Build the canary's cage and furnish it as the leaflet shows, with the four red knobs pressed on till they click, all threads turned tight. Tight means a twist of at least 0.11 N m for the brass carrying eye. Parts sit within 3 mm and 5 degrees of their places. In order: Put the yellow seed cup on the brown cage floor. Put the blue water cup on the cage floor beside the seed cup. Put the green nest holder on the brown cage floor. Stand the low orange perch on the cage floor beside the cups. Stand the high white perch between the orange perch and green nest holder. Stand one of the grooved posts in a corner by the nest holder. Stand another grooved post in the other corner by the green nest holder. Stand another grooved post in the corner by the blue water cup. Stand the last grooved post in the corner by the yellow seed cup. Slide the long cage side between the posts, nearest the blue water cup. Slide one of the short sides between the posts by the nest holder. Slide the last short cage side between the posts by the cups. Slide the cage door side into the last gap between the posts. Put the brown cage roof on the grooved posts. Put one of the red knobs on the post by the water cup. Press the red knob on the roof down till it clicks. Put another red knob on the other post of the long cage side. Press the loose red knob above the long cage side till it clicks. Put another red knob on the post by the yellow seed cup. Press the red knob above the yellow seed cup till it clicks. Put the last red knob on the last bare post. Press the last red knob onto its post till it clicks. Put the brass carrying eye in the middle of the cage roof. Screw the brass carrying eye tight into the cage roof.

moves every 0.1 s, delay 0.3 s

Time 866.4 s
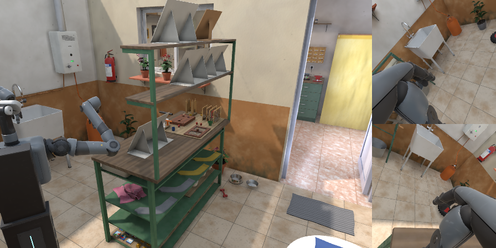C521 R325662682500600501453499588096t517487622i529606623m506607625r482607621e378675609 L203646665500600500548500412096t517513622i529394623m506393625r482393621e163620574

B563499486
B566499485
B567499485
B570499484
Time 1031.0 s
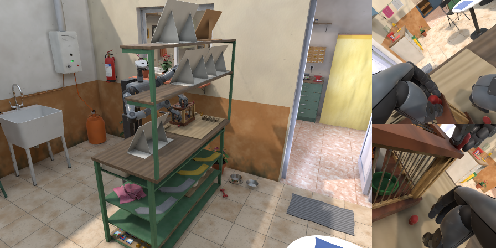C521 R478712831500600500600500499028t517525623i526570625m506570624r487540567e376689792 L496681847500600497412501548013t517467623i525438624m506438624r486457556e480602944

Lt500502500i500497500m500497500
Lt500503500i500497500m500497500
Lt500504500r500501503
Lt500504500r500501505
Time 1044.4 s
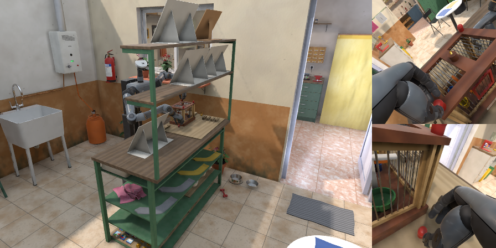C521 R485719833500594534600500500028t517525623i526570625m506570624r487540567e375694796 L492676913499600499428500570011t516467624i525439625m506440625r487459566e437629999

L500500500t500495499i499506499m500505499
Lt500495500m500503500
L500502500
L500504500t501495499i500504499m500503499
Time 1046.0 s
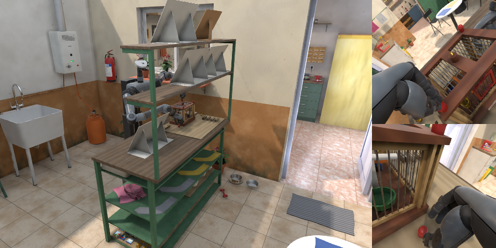C521 R485719833500594534600500500028t517525623i526570625m506570624r487540567e375694796 L493676913499600499428500570000t516460623i524451624m506453623r487458560e437629999

L500501500i500498500r500500501
R501505502 L500501500501500500500t501497499i500497500m500496501r500500501
R500511504 L499500500t501507500i501488501m500487502r500500502
R500515505 L499494500t501515500i501484500m500480502r500500503
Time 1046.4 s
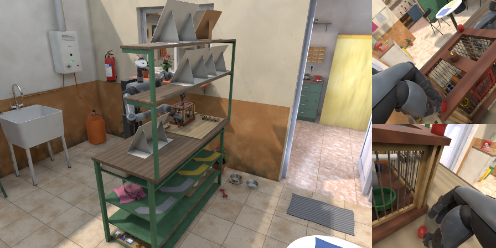C521 R485719833500594534600500500028t517525623i526570625m506570624r487540567e375694796 L493676913499600499428500570000t516460624i524451624m506452623r487459563e437629999

R500515505t500501500i500497499m500499500 L500487500t501515500i502484500
R500514505t500506500i499492499m500493500 L504485501t500511500i501488499m500489500
R500511505t500511500i499489500m500488500 L509489502500499500500
R500507503t500501500i500501500m500499500 L517498504500496500500
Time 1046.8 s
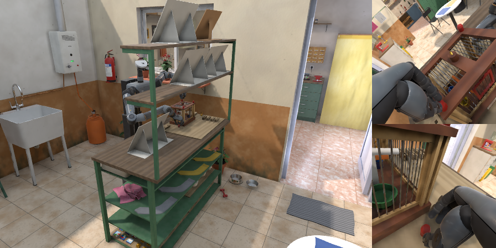C521 R485724835500594534600500500028t517525623i526569625m506570624r487540567e374696797 L492674913499600500428499570014t517469624i525439625m506437625r487459566e437629999

Rt500505499i500499500m500499499r500500498 L525507507500493500500t499500500m500501500
Rt501510497i500497498m500499498r500500497 L533517509500489500500t500505500i500495500m500495500
Rt501514496i499492498m500493498r500500497 L538524510500485500500t500506500i501494500
Rm500494498r500500497 L540529511500484500500
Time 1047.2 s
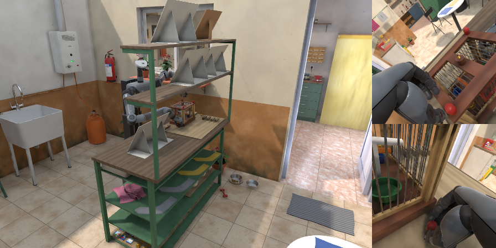C521 R485728836500594534600500500018t517530623i525564625m506564624r487540567e374697798 L500672915499600500424499565029t517476624i526431624m506430624r487459566e440627999

Rt501509497m500496498r500500497 L539532512500483499500
R500494498t501507499i500494499m500497499r500500497 L537534512500483499500t500501500
R499486495t501507498r500500497 L536534512500483499500
R498476493500496500500r500500497 L537535512501483499500
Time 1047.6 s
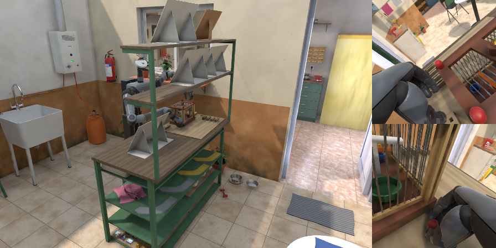C521 R485728836500594534600500500013t517533622i525563624m506562624r487540563e374697798 L517684920498600500411499546040t517481624i526425624m506425624r487459566e448624999

R496468493500491500500 L537534511501483499500
R492461495500488500500r500501498 L536534512500484499500
R487457499500485500500t501509498i500494498r500501498 L535533512500484499500
R483456504500483500500t501511497i499493497m500496498 L530528510500487499500e524502481
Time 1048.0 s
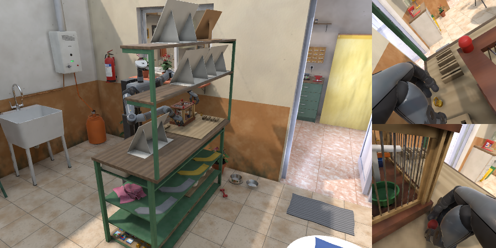C521 R484718834498594534600500507013t517533623i525563625m506562624r487540559e375693795 L533699925498600501402498522040t517482624i526425624m506425624r487459566e460623998

R481456508500482501500t502512496i499492497m500495497r500501499 L525524509500492499500e519501483
R480457513501482501500m500495498 L518517506500496499500
R480458518501483501500t502513496m500494498r500501499 L511512504
R483461523500483501500 L505506502
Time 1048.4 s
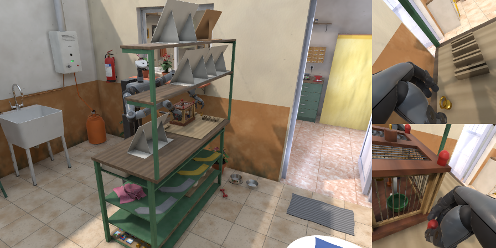C521 R477699835490594532595500531013t517533623i525563624m506562624r487542557e377684789 L546712929499600500400499503040t517482624i526425624m506425624r487459566e470624990

R487464527500483500500 L501502501
R490469532500484500500
R492477536500485501500
R494485534501487501500t501508498i499493498m500496499
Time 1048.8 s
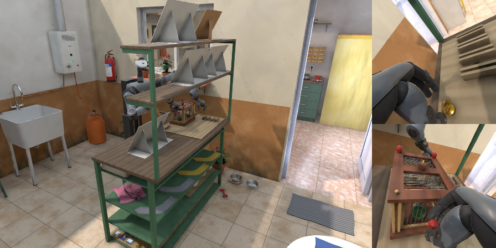C521 R470684843483594529586500551012t517533622i525563624m506562624r486542556e384678788 L549716930499600500400499502040t517482624i526425624m506425624r487459566e472625988

R496490529501490500500i499494498m500497499
R496495522500494500500 L500500500
R497499515500497500500
R498501507
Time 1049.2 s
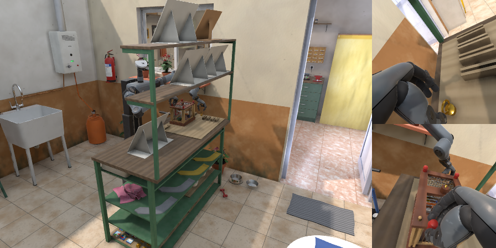C521 R466674859477594524572500570013t517533623i525563624m506562624r486542556e394674791 L550716930499600500400499502040t517482624i526425624m506425624r487459566e472625988

R499501502501500500500
hold
hold
hold
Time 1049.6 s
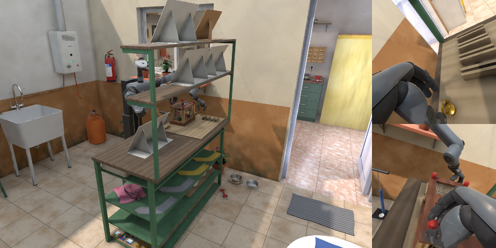C521 R465674863476594523570500571013t517532623i525563624m506562624r486542556e396675792 L550716930499600500400499502040t517482624i526425624m506425624r487459566e472625988

R499501500502500499500
R498503499503500498500
R498504499503500497500
R499504499503500498500
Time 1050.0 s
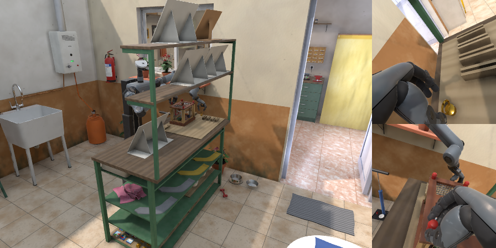C521 R465674863477594525570499571013t517532623i525563624m506562624r486542556e395675792 L550716930499600500400499502040t517482624i526425624m506425624r487459566e472625988

R500504499
R500505500
R500505500
R500505500
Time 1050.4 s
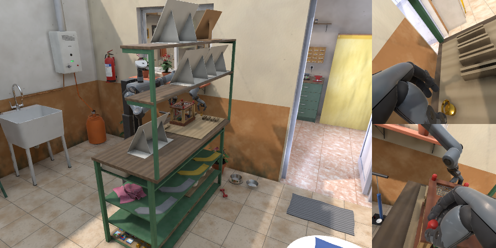C521 R465676863479594528570494571013t517532623i525563624m506562624r486542556e392678792 L549716930499600500400499502040t517482624i526425624m506425624r487459566e472625988

R500505500
R499504500
hold
hold
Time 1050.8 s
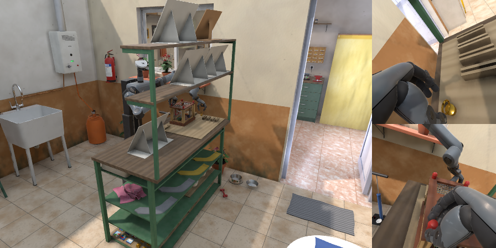C521 R465679863479594528570494571013t517532623i525563624m506562624r486542556e392679792 L550716930499600500400499502040t517482624i526425624m506425624r487459566e472625988

R500500500t501507499i500495499
Rt501503500i500498500m500499500
Rt500499500i500501500m500501500
hold
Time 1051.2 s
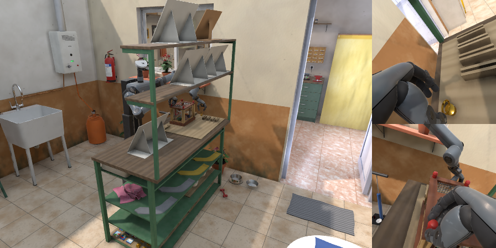C521 R465679863479594528570494571013t517532623i525563624m506562624r486542556e391679792 L550716930499600500400499502040t517482624i526425624m506425624r487459566e472625988

Rt500498500i500502500m500502500
Rt500498500i500502500m500503500
Rt500498500i500503500m500503500
Rt500498500i500502500m500503500r500499502
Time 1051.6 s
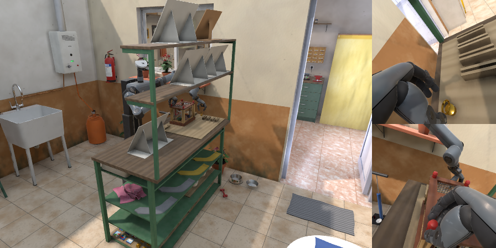C521 R465679863479594528570494571017t517530623i525565625m506563624r486542556e391679792 L550716930499600500400499502040t517482624i526425624m506425624r487459566e472625988

Rt500498500r500499505
Rt500498500i500501500m500502500r500500506
Rt500498500r500499505
R500498500496500497500r500499505
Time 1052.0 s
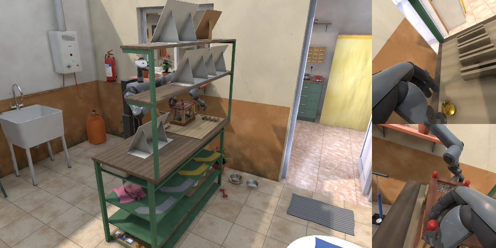C521 R465679863479594528570494571022t517528623i525567625m506567624r487541559e391679792 L550716930499600500400499502040t517482624i526425624m506425624r487459566e472625988

R499495501492500494500r500499504
R498493502491501493500
R498492503491501493500t500501500i500499500m500499500r500500502
R499493503491500493500t500504500i500496500m500496500
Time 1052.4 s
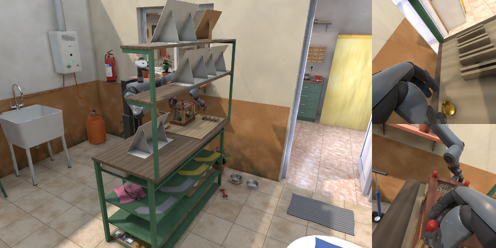C521 R465678863483596523570495572025t517527623i525568625m506568624r487541565e392678792 L550716930499600500400499502040t517482624i526425624m506425624r487459566e472625988

R499494502490500493500
R499493502490500493500t500504500i500495500m500496500
R499493502491500493500t500503500i500495500m500496500
R499496501494500495500t500503500i500495500m500496500
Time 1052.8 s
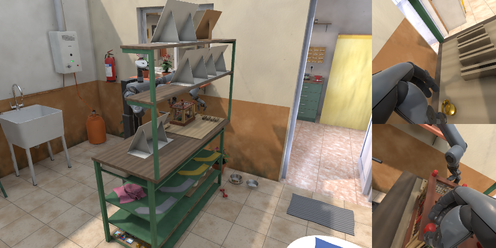C521 R465675864494599508570498571019t517529623i525565625m506565624r487541567e394673790 L550716930499600500400499502040t517482624i526425624m506425624r487459566e472625988

R499499500t500503500i500495500m500496500
Rt500503500i500495500m500496500
Rt500503500i500495500m500496500
Rt500503500i499495500m500496500
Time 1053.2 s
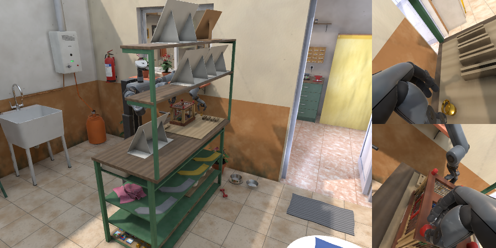C521 R465673864500600499570500571010t517533623i525559625m506560624r487541567e395670790 L550716930499600500400499502040t517482624i526425624m506425624r487459566e472625988

Rt500503500i500495500m500496500
Rt500504500m500496500
Rm500496500
Rt500504500
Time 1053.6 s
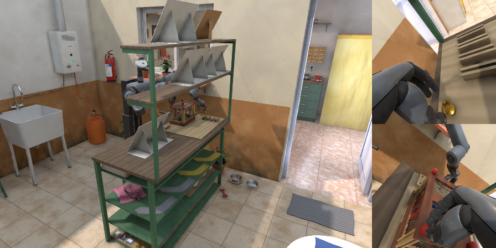C521 R465673864500600499570500571000t517537623i524553625m506555624r487541567e395670790 L550716930499600500400499502040t517482624i526425624m506425624r487459566e472625988

R499501500t500504500
R499503500t501505499i500496499m500498499r500500499
R499505500500501500500t502517493i499490496m500492496r500500497
R499506500t502515494i499491496
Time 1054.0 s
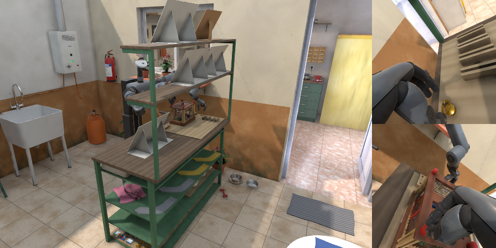C521 R465674864500600499570500571000t517540624i524552625m506551624r487541567e395670790 L550716930499600500400499502040t517482624i526425624m506425624r487459566e472625988

R500507500t503521491i499487495m500491496r500500497
R500509500t505532482i498479490m500487492r500500497
R500510499t505533482i498478490m500487492r500500497
R500511499r500500497
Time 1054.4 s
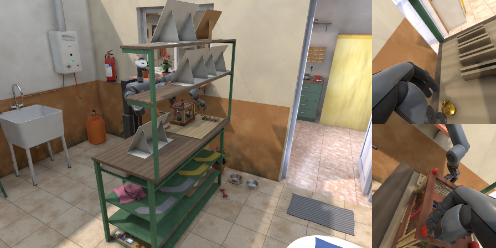C521 R465675864501600499571500571000t517542623i524552625m506548622r487541564e395671790 L549716930499600500400499502040t517482624i526425624m506425624r487459566e472625988

R500512499r500500497
R502501499500500500500
R501501499500500501500r500501497
R501502500t506531483
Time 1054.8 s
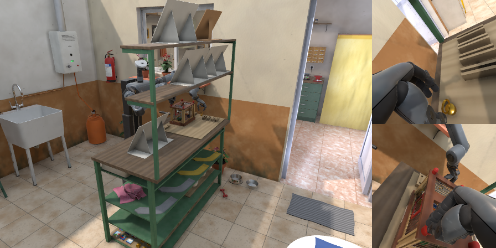C521 R464675864502600500571499571000t516543622i524552625m506546622r487541560e394671790 L549715930499600500400499502040t517482624i526425624m506425624r487459566e472625988

R500502500
Rr500501499
hold
Rr500501499
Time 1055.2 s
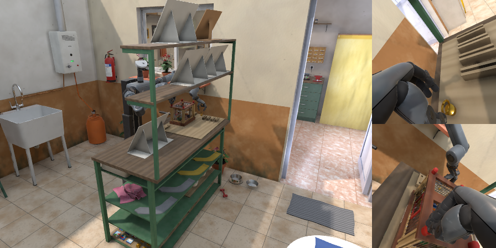C521 R465675864501600500571500571000t516544622i524551625m506546622r487542557e394671790 L550716930499600500400499502040t517482624i526425624m506425624r487459566e472625988

hold
R500501500500500501500t505525486i499484492m500492494r500500501 L501505500
Rt502507496i500498498m500506500r500499505 L501511499
R500495499t501487501i501514500m500519503r500500507 L501516499
